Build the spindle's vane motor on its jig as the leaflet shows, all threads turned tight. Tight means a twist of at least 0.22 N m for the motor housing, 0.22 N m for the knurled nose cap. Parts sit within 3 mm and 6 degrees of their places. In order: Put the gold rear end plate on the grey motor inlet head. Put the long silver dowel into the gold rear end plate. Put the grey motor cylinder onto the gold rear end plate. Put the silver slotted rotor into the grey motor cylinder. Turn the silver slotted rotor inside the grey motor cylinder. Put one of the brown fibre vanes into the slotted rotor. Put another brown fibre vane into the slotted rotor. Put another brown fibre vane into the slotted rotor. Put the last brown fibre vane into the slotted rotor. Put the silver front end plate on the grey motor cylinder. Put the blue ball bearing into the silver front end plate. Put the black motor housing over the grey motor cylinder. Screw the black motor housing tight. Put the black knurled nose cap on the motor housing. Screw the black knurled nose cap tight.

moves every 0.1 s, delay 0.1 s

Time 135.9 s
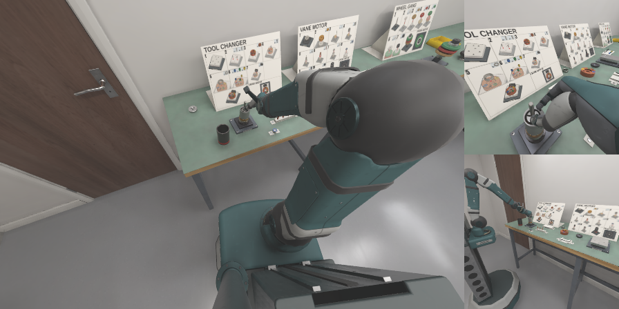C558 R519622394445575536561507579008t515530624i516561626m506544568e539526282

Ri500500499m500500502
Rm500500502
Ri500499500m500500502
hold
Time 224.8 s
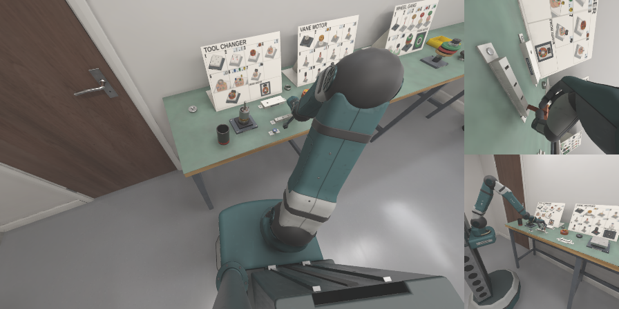C558 R584642409553579532470482594000t518534607i519554608m506544568e552537311

hold
hold
R500499500
R501498500
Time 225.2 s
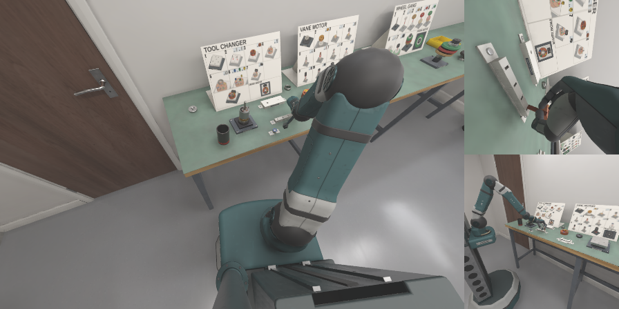C558 R584642409553579532470482594000t518534607i519554609m506544568e552537311

R501498499
R502499498
hold
hold
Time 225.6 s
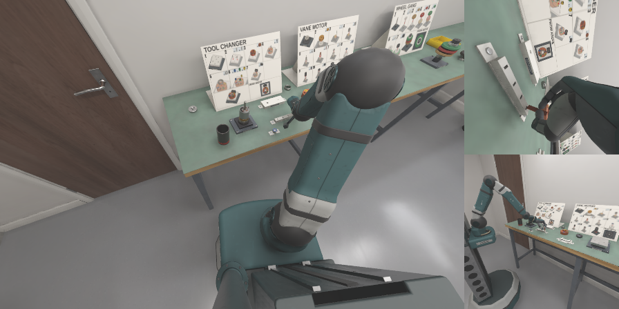C558 R585642409553579532470482594000t518534607i519554609m506544568e552537310

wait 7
R500501500
R500502500
R500503500
hold
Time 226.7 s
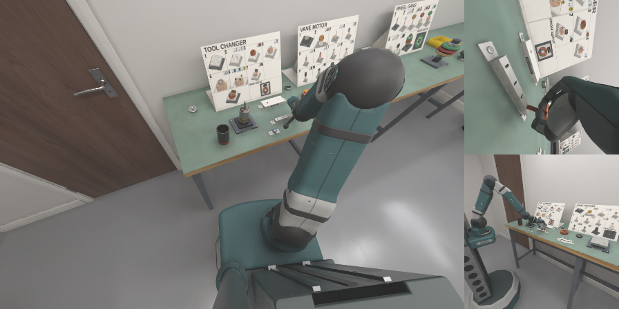C558 R585642409553579532470482594000t518534607i519554609m506544568e552537311

R500502500
R499502500
hold
R500501500
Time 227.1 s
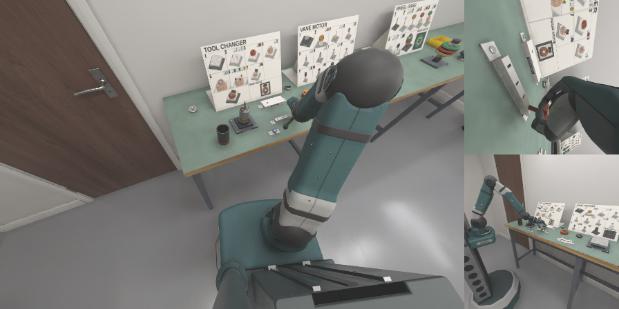C558 R584643409553579532470482594000t518534607i519554609m506544568e552537311

hold
hold
hold
hold
hold
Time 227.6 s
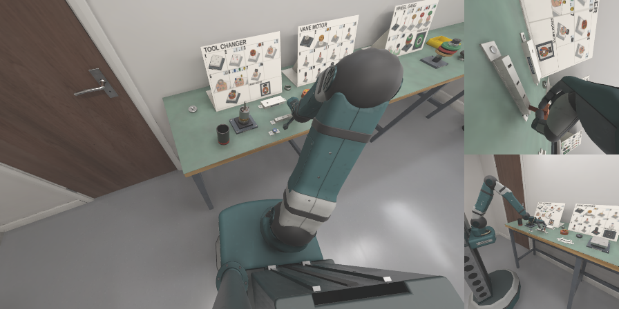C558 R584643409553579532470482594000t518534607i519554609m506544568e552537311

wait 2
R499501501
R498501502
R498502502
R498502502500499500500
R497502502
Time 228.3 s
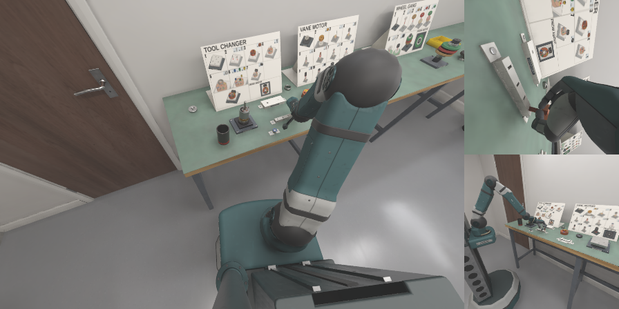C558 R584644409553579532470482594000t517534607i519554609m506544568e552537312

R497502502
R498503501
R499503501
hold
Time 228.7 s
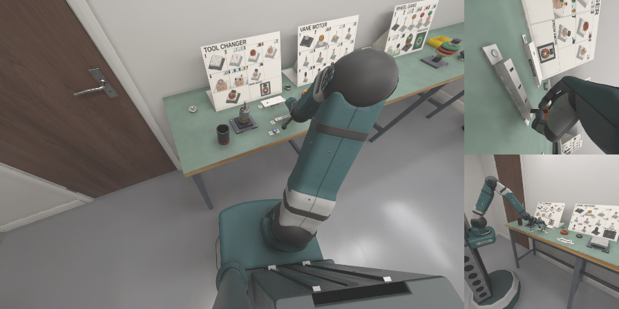C558 R583645410552579533469482593000t517534607i519554609m506544568e552538313

hold
hold
hold
hold
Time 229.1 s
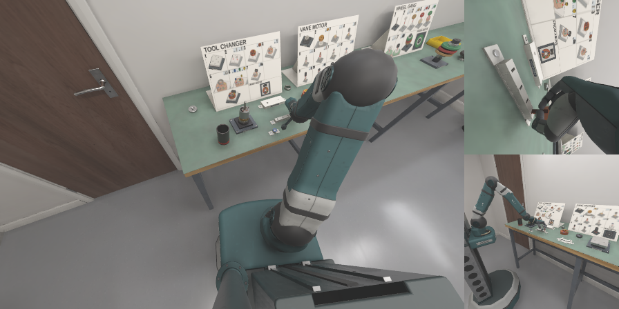C558 R583645410552579533469482593000t517534607i519554609m506544568e552538313

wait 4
Rt500501500i500498499
Rt501500500i500499500
Rt500498500i500502500
Rt500495501i499505500
Rt499490499i498513499m500500502
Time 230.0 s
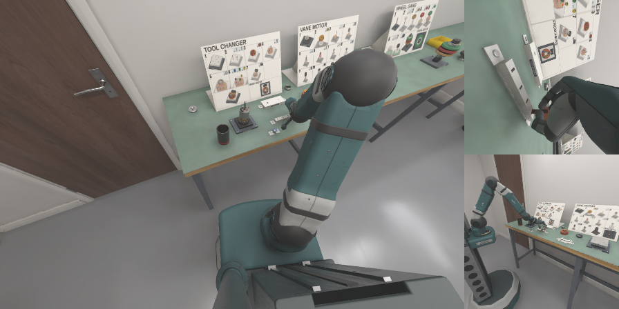C558 R583645410552579533469482593000t517534607i519554609m506544568e552538313

Rt500494499m500499503
Rt500498499m500499504
Rm500500504
R500497500i500501500m500500503
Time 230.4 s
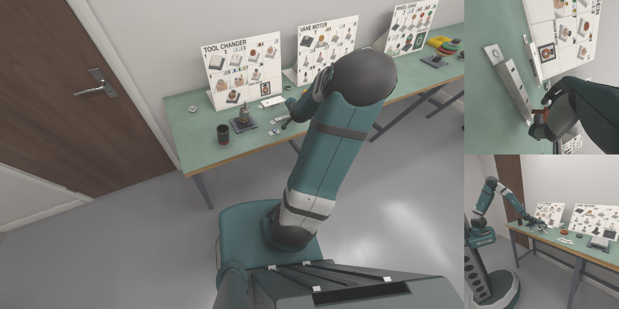C558 R583645410552579533469482593014t517526606i517566608m506543571e552538313

R500491500m500500502
R500485500t499492501i499508499
R500481500
R500478500
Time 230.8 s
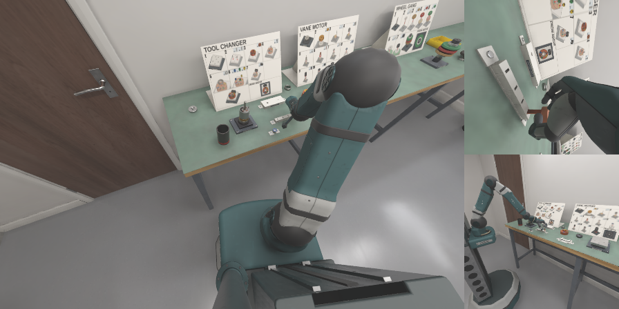C558 R583641410552579533469482593020t517523607i517571608m506543574e551536310

R500475500i500502500
R500480499
R500490500
Rt500500499
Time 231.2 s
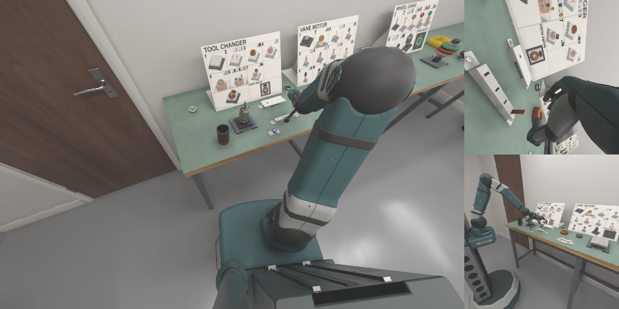C558 R583633410552579533469482593025t516519607i516575607m506543574e550534305

hold
hold
Rt500499501i499501502
Rt501495508i498507510
Rt501486516i498518516
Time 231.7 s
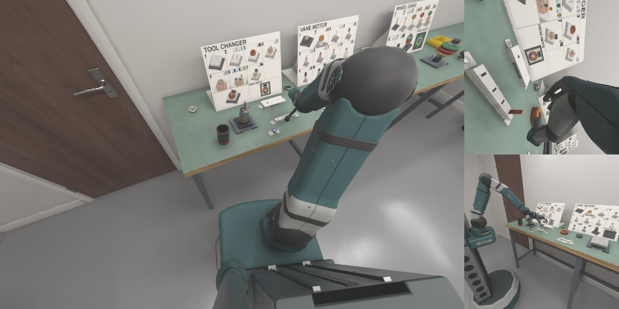C558 R583632410552579533469482593028t517517609i515578612m506543574e550533305

Rt500476515i499524513
Rt498475508i501518506
Rt500484501
Rt499493499i501504499
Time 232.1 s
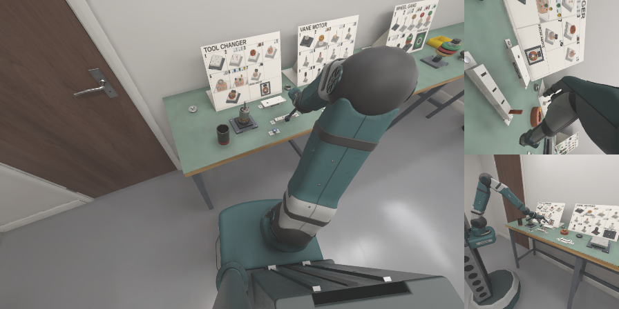C558 R583632410552579533469482593068t516490624i515603625m506543574e550533305

hold
hold
R502492497498506509500t499510501i500491501
R504486494496513519500t500517502i500483502
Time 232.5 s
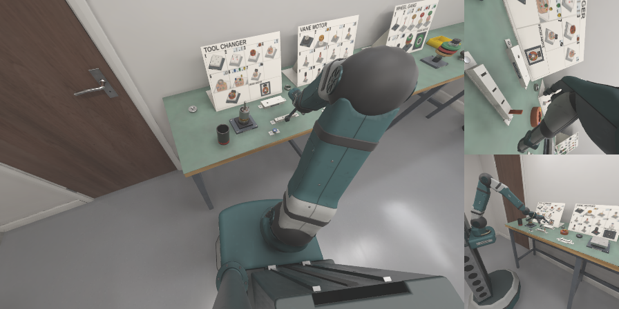C558 R583631410550581530473481594067t515491624i515602624m506543574e550533304

R505486493496518523500t500515501i500484501
R505492494496519523500t500512500i500487500
R506496495498520523500t500511500i500489500
R506497495500521522500t500513500i500488500
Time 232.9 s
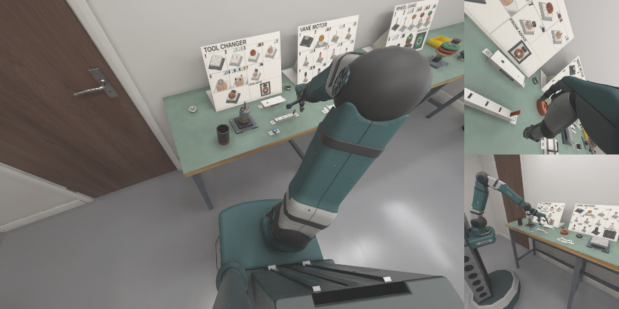C558 R584628407526595516505482598039t515509625i515583625m506543574e550532301

R505499494502521521500t500511500i500488500
R505500495503522521500t500509500i500488500
R505500494505522520500t500509500i500488500
R505500494507522519500t500509500i500495500
